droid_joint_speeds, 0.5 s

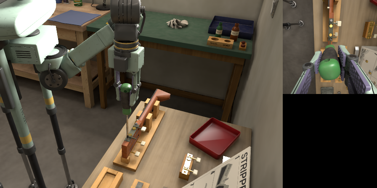R joints -14 124 67 87 55 109 -161, 561 -298 274, 0 -4 -100, 96 -28 2, 33. Torso joints 618. Base. Camera 626 -892 689, -3 82 -57, 100 5 3

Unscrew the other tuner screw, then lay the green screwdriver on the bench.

[0.06, -0.05, -0.08, -0.05, 0.06, 0.11, 0.20, 0.81, -0.003, 0.000, 0.000, 0.000]
